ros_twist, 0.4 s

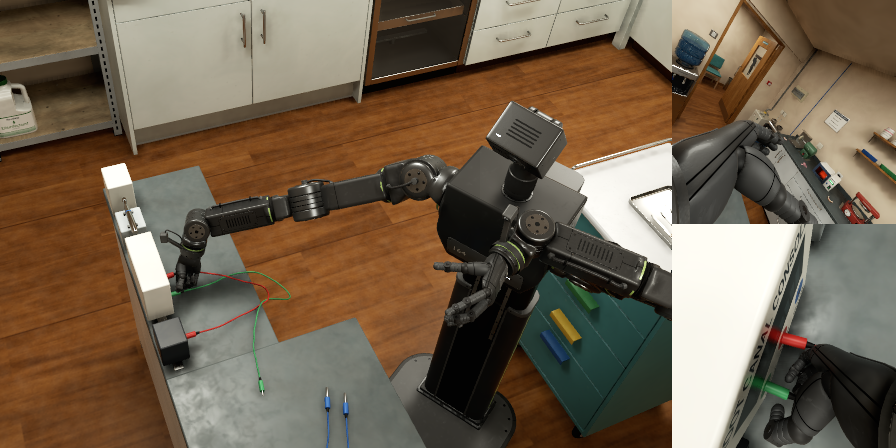R 470 -659 40, 76 38 -53, -34 -47 -82, 18, tips 13 18 91, 14 60 91, 5 36 62, -8 33 55, -18 33 50. L 492 41 666, 65 -73 -18, -75 -67 1, 81, tips 13 10 103, 18 -89 104, 3 -90 105, -11 -90 102, -24 -88 86. Base. Camera 1260 278 1670, -57 -34 -74, -58 81 7

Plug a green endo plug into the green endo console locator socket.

right_twist: {linear: {x: -0.069, y: 0.011, z: 0.057}, angular: {x: 0.00, y: 0.01, z: 0.29}}
right_gripper: {position: 0.018}
right_thumb: {thumb_x: 0.000, thumb_y: 0.000, thumb_z: 0.000}
right_index: {index_x: 0.000, index_y: 0.000, index_z: 0.000}
right_middle: {middle_x: 0.000, middle_y: 0.000, middle_z: 0.000}
right_ring: {ring_x: 0.000, ring_y: 0.000, ring_z: 0.000}
right_little: {little_x: 0.000, little_y: 0.000, little_z: 0.000}
left_twist: {linear: {x: -0.001, y: -0.001, z: 0.000}, angular: {x: 0.00, y: 0.00, z: 0.00}}
left_gripper: {position: 0.081}
left_thumb: {thumb_x: 0.000, thumb_y: 0.000, thumb_z: 0.000}
left_index: {index_x: 0.000, index_y: 0.000, index_z: 0.000}
left_middle: {middle_x: 0.000, middle_y: 0.000, middle_z: 0.000}
left_ring: {ring_x: 0.000, ring_y: 0.000, ring_z: 0.000}
left_little: {little_x: 0.000, little_y: 0.000, little_z: 0.000}
cmd_vel: {linear: {x: 0.000, y: 0.000}, angular: {z: 0.000}}
